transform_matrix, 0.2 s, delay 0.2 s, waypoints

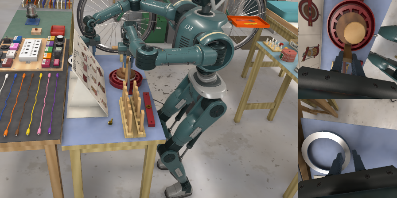R 564 -340 45, 0 0 -100, -95 -32 0, 28. L 380 -39 139, 0 0 -100, -100 2 0, 23. Base. Camera 598 1235 872, -22 -78 -59, -98 20 9
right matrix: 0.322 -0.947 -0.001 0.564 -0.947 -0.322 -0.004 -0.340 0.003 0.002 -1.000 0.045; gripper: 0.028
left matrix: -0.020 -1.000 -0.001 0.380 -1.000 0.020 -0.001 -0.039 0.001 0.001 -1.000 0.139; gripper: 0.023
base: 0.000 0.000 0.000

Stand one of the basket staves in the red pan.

left matrix: -0.015 -1.000 0.001 0.380 -1.000 0.015 -0.008 -0.039 0.008 -0.001 -1.000 0.129; gripper: 0.000
